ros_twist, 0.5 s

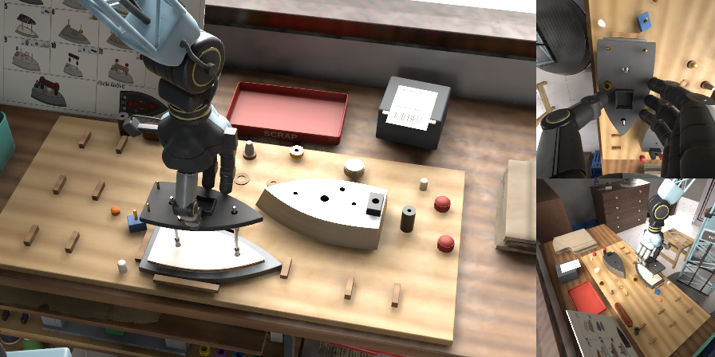R 498 -276 158, 2 -1 -100, 95 -30 2, 60, tips 0 -41 176, 30 43 178, 0 42 178, -30 37 178. Base. Camera -401 -324 1088, 71 -5 -71, -8 -100 -2

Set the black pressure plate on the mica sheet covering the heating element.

twist: {linear: {x: -0.001, y: 0.000, z: -0.148}, angular: {x: 0.00, y: 0.00, z: 0.00}}
gripper: {position: 0.045}
thumb: {thumb_x: 0.000, thumb_y: 0.000, thumb_z: 0.000}
index: {index_x: 0.000, index_y: 0.000, index_z: 0.000}
middle: {middle_x: 0.000, middle_y: 0.000, middle_z: 0.000}
ring: {ring_x: 0.000, ring_y: 0.000, ring_z: 0.000}
cmd_vel: {linear: {x: 0.000, y: 0.000}, angular: {z: 0.000}}
